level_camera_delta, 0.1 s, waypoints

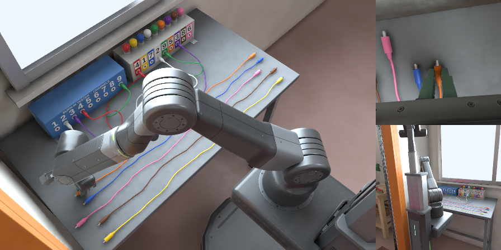R -325 1029 424, -13 98 -12, -68 0 74, 11. Base. Camera 1847, 0 84 54, 100 0 0

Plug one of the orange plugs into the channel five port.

R506460527500530500490 B500500500
